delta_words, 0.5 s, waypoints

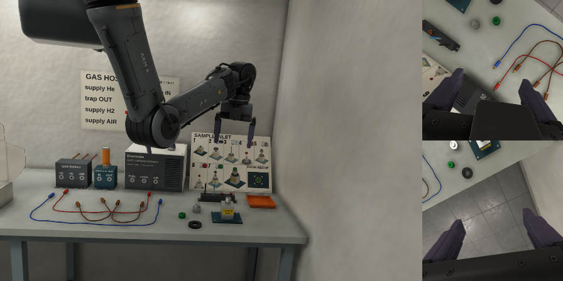R 85 203 942, -2 100 8, 98 4 -19, 94. L -181 317 1225, 23 97 -7, -86 17 -49, 94. Base. Camera 1373, 2 21 98, 100 -8 0

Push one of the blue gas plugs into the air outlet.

R right 0 L left 48 down 61 near 30 tipnear 8 ccw 36 tipright 2 B500500500
